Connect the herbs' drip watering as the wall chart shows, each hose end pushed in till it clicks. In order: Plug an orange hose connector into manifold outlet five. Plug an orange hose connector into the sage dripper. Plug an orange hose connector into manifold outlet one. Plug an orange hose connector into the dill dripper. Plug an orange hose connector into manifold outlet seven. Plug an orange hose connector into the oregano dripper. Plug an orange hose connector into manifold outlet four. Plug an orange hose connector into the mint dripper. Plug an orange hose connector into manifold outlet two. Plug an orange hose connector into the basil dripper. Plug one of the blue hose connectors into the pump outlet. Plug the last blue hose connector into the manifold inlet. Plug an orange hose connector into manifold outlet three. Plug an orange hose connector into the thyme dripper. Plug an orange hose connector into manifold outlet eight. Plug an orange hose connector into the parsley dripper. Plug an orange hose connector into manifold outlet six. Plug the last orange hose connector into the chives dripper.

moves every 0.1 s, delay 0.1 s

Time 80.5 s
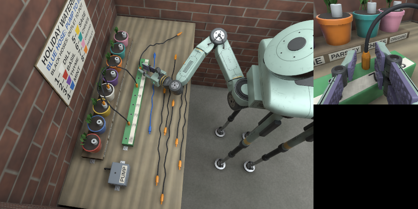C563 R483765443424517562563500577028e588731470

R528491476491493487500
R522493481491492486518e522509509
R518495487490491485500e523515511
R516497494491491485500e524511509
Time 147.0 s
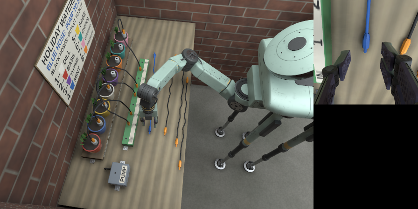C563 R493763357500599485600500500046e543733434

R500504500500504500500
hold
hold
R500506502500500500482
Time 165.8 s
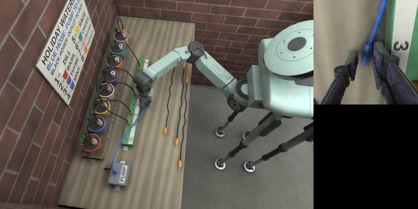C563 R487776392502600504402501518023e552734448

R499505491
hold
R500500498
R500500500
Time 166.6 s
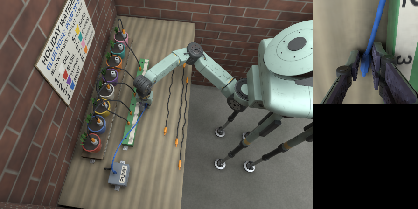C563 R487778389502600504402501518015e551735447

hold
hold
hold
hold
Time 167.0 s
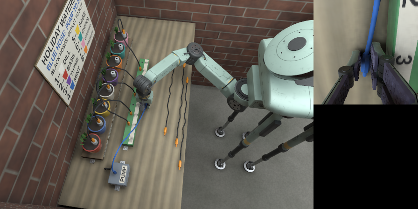C563 R487778389502600504402501518014e551735447

hold
hold
R502495499497503500500
R504490499494506501500
R506484498491509502500
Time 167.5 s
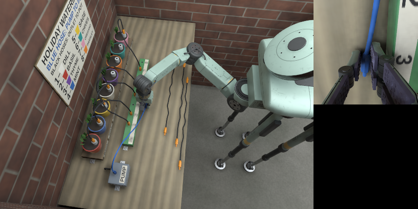C563 R487777389502600502402501519013e551735447

R507480496489511503500
R506479493487513504500
R505482490487513505500
R503484487487514506500
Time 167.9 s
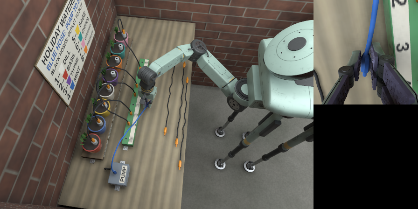C563 R490770387496599487406501535013e557735453

R502486485487514506500
R500488483488513506500
R498490480488513507500
R497492477488514508500
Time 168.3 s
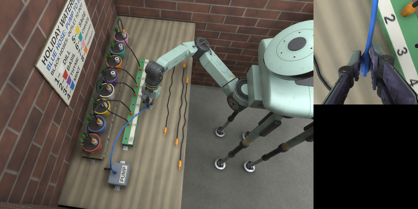C563 R491764381483594471415501553013e562737458

R496494475488514509500
R495495475489513510500
R495496474490513510500e502503503
R495496473490514511500
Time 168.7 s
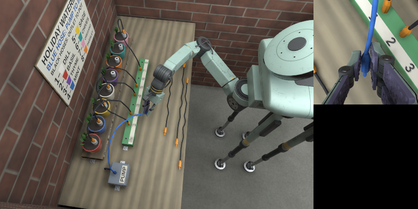C563 R489760369462584461429501571013e564738461

R494496473491514511500
R494496474492513512500
R494496474492513512500
R494496474492514512500
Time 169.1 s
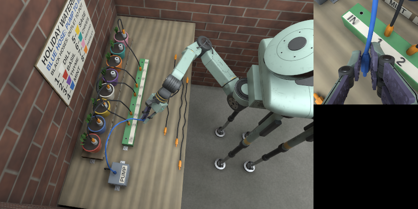C563 R486759359444573461443500582013e564736460

R494497475493514512500
R492497476494514513500
R489499480495514514500
R486500482495514514500
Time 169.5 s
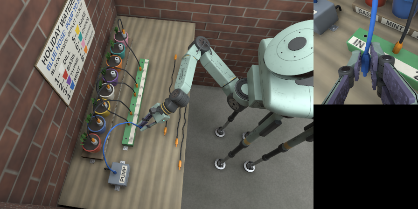C563 R483757347422555469463500593013e557730451

R484501484496514514500
R481502488497514514500
R478504491497514514500
R474506494498513514500
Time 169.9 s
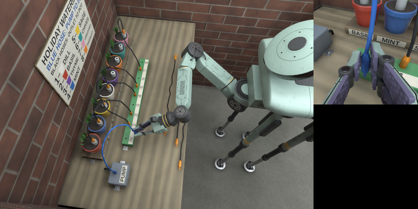C563 R476758341408536483482500598013e546732439

R474507497499512513500
R479507500500510510500
R486505501500507507500
R493502501
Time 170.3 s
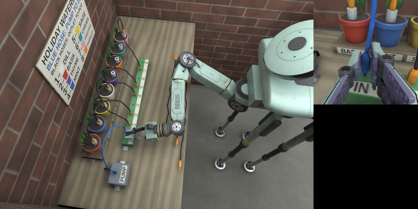C563 R466761340402520498498500600013e539736429

hold
hold
hold
R500501499501500500500
R499501498503500500500
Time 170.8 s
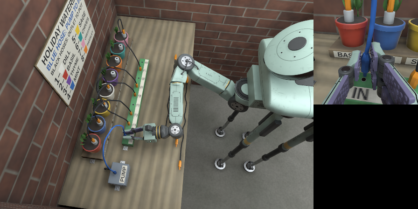C563 R465761340402518499499500600013e539736429

R499501498503500499500
R500501498502500499500
R500502499
R500503500501500500500
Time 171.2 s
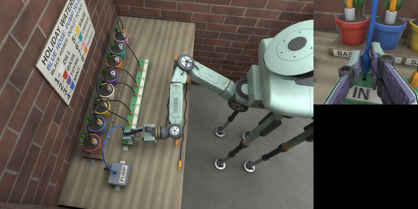C563 R465762339402519500499496600013e538735427

R500504500
R500506500
R500508500
R500509500
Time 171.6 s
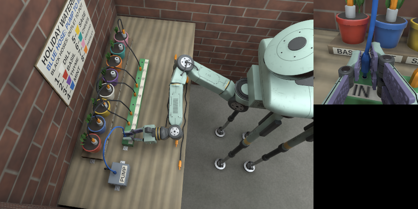C563 R465763339402519500499495600013e538736427

R500511500
R500513501
R500512501
R499513501500500497500
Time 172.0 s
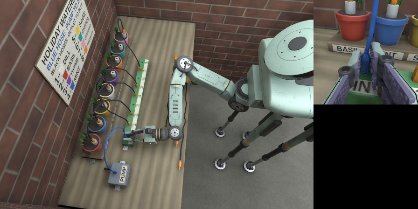C563 R465766339401517500499496600013e537739427

R498512500500500495500
R498508500500500494500
R499504500501500497500e501496500
R500500501501500500500e502494501
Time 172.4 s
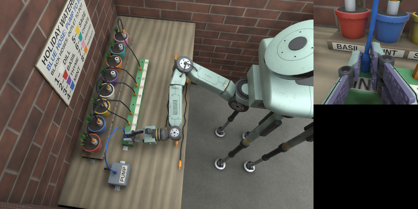C563 R465767339402520500499496600013e537739427

R500499501500500501500
hold
hold
R500499500500500500514
